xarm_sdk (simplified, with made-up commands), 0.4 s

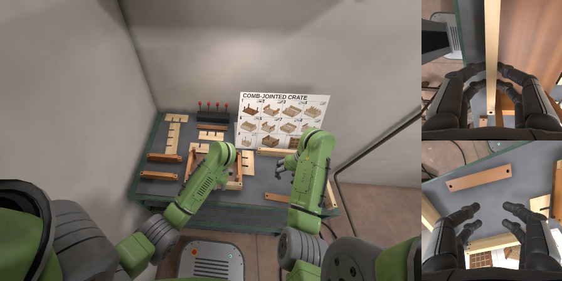R 431 -289 123, 0 0 -100, 28 96 0, 39, tips 18 -28 147, 18 28 147, -18 28 147, -18 -28 147. L 393 -3 66, -1 0 -100, 100 2 -1, 11, tips 19 13 146, 18 -15 146, -18 -14 146, -18 13 146. Base. Head 6 54. Camera 105 6 799, 58 6 -81, 10 -100 0
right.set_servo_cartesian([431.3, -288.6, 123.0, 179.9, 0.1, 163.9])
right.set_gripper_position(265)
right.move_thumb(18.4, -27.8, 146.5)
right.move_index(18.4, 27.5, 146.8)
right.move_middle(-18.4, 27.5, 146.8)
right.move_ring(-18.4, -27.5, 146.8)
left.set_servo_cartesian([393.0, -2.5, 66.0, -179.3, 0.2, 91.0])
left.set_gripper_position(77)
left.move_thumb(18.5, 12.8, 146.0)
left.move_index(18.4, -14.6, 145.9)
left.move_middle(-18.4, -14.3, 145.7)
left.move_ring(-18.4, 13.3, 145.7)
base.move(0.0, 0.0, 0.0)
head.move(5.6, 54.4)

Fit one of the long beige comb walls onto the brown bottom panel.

right.set_servo_cartesian([431.3, -288.6, 122.8, 179.9, 0.1, 163.9])
right.set_gripper_position(268)
right.move_thumb(18.4, -27.8, 146.6)
right.move_index(18.4, 27.8, 146.9)
right.move_middle(-18.4, 27.8, 146.9)
right.move_ring(-18.4, -27.8, 146.9)
left.set_servo_cartesian([392.8, -2.5, 64.2, -179.2, -0.4, 91.0])
left.set_gripper_position(0)
left.move_thumb(18.4, -9.2, 134.6)
left.move_index(18.4, 18.3, 127.0)
left.move_middle(-18.4, 15.3, 129.1)
left.move_ring(-18.4, -14.7, 130.6)
base.move(0.1, 0.1, 0.0)
